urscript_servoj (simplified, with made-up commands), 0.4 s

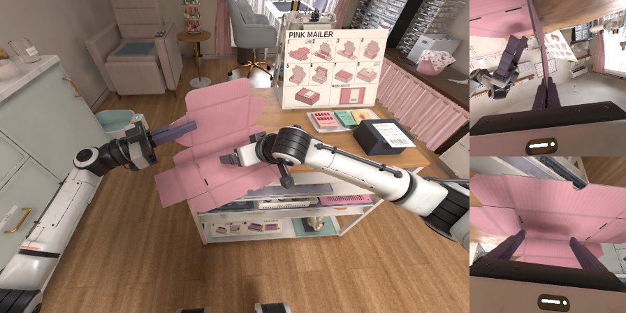R joints 53 33 -67 110 32 -68 49, 558 -47 739, 62 30 -73, -39 92 5, 120. L joints 22 26 -14 85 119 -56 -84, 571 95 852, 40 -91 10, 91 41 5, 2. Torso joints 214. Base. Head -3 48. Camera 149 -4 1182, 67 -4 -74, -5 -100 0
right: servoj([0.9246, 0.5713, -1.1688, 1.9137, 0.5541, -1.1912, 0.8613])
right: rq_move(16)
left: servoj([0.3848, 0.4561, -0.2422, 1.4802, 2.0840, -0.9696, -1.4617])
left: rq_move(250)
set_torso([0.214])
set_base([0.000, 0.000, 0.0000])
set_head([-0.0528, 0.8383])

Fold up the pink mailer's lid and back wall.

right: servoj([0.9972, 0.4360, -1.1446, 1.8276, 0.6355, -1.4811, 0.9880])
left: servoj([0.6694, 0.3700, -0.3260, 1.0577, 2.1416, -1.3208, -1.5713])
left: rq_move(255)
set_base([0.000, 0.000, -0.0002])
